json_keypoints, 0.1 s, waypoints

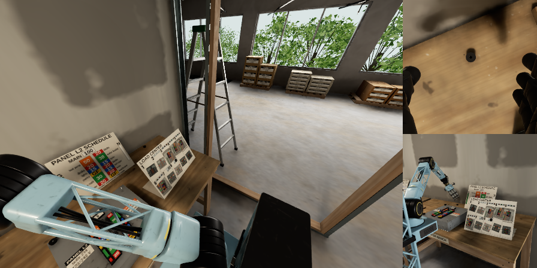R 893 357 141, 36 -18 -91, -44 -90 1, 141, tips 0 -84 176, 30 81 178, 0 80 179, -30 81 178. Base. Camera -11 130 836, 44 -70 -56, -84 -54 0
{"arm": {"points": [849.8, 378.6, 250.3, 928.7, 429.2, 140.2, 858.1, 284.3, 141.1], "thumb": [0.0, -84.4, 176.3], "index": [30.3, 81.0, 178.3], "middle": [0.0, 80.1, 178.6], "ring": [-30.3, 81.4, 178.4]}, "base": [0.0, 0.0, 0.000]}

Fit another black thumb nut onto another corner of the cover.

{"arm": {"points": [866.2, 353.6, 237.4, 919.9, 417.4, 124.8, 896.2, 274.9, 125.5], "thumb": [0.0, -75.4, 176.3], "index": [30.3, 71.0, 178.3], "middle": [0.0, 70.1, 178.6], "ring": [-30.3, 71.4, 178.4]}, "base": [-0.1, 0.0, 0.001]}
